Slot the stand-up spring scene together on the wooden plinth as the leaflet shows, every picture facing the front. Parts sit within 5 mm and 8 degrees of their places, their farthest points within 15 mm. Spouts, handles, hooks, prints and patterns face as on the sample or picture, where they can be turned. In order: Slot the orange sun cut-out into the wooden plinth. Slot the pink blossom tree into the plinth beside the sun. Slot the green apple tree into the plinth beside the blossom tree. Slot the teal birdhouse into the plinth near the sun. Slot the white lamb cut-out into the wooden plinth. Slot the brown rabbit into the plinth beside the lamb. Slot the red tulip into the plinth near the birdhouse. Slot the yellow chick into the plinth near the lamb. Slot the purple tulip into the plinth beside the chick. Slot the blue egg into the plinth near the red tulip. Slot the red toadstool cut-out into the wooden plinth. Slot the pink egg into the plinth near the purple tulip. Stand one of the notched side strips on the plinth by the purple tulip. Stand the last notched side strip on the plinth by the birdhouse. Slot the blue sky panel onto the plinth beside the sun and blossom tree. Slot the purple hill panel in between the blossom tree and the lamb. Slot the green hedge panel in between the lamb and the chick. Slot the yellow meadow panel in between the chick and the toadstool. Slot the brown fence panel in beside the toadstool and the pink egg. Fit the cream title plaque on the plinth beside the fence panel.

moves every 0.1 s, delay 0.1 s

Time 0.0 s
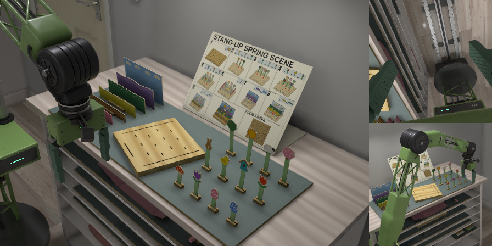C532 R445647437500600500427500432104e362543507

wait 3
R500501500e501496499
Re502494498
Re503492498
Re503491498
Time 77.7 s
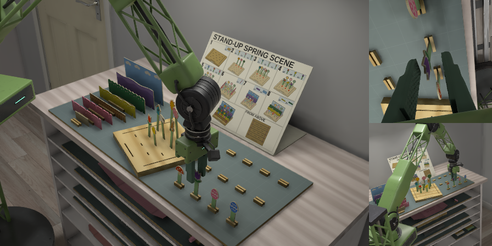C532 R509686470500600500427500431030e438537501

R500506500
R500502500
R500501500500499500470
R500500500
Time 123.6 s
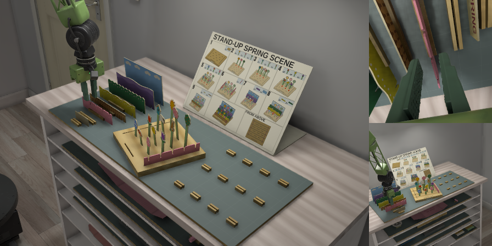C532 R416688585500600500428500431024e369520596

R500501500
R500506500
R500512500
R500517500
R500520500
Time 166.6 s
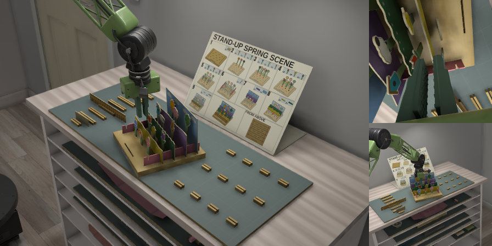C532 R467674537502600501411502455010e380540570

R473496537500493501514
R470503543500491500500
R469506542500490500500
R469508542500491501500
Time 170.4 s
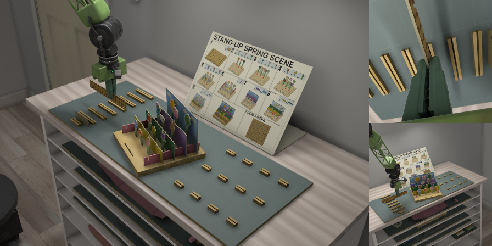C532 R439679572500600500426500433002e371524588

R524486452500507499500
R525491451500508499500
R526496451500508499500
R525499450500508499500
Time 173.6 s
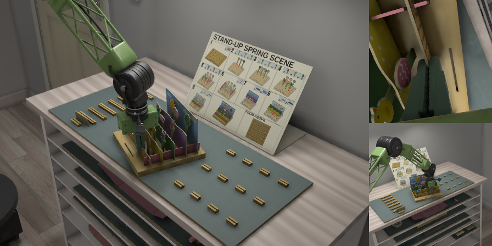C532 R468694515503600501410503456002e386557554

R500501500500500500510
R500501500500500500504
R500497500
R500488500
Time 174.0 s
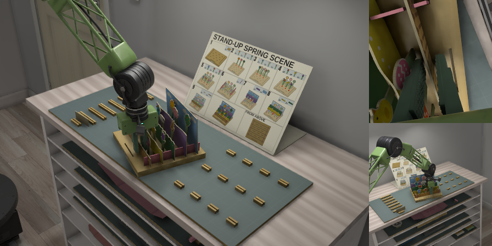C532 R468694515503600501410503456010e386557554

R499478500
R499469500
R496467502
R489473508
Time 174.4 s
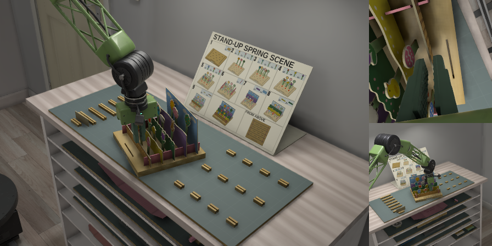C532 R467682515503600501410503456010e382550556

R480483517500498501514
R471491526500496501500
R464498532500494501500
R460502534500493501500
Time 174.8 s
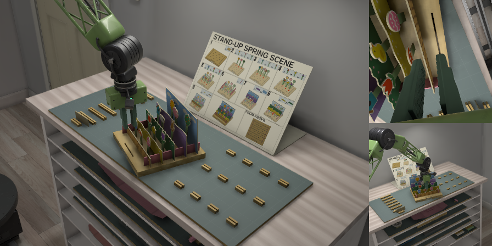C532 R457677524502600501412503452023e377541561

R460504535500492501500
R460505535500491501500
R460506535500492501500
R460507534500492501500
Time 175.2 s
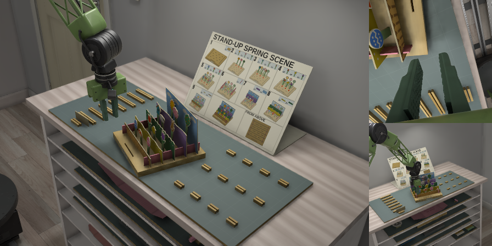C532 R440679539502600501419502442024e370530569

R461508534499492501500
R461509535499492501500
R462511534500492501500
R464514531500494501500
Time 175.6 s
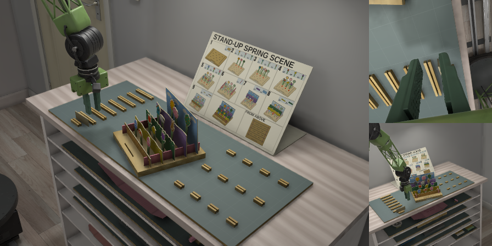C532 R421684556501600500427501431024e365521578

R469516528500496501500
R479515519
R488512509
R496507503
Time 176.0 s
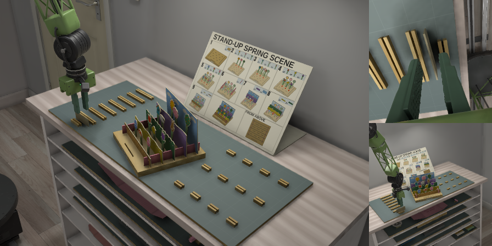C532 R412690565500600500430500429024e366521581

hold
R500500500
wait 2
R500505501
R500511501
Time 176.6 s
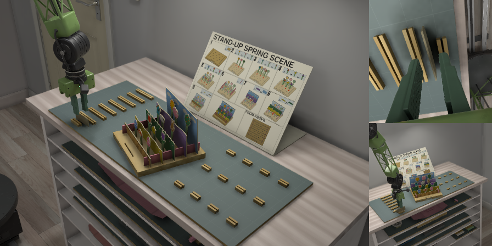C532 R412691565500600500430500429024e367522581

R501515501
R500515500
R500511500
R500507500
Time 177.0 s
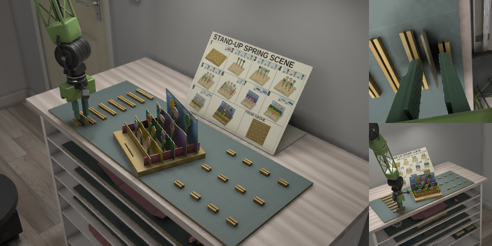C532 R412697566500600500430500429024e371526580

R500503500
hold
R500500500500500500476
hold
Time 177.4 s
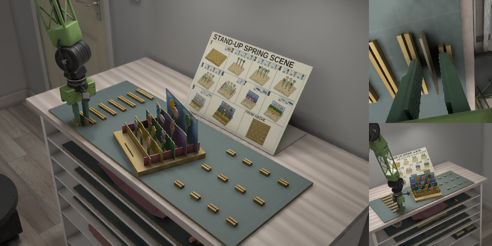C532 R412698566500600500430500429024e372527580

hold
hold
hold
hold
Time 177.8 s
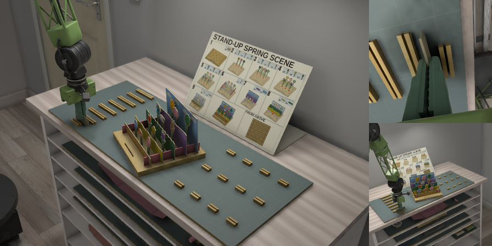C532 R412698566500600500430500429002e372527580

hold
hold
hold
hold
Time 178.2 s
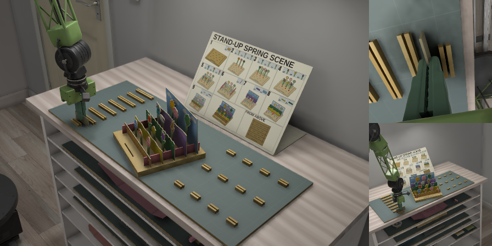C532 R412698566500600500430500429001e372527580

R500490500
R502480498500498500500
R511471489500490500500
R522471479500480500500
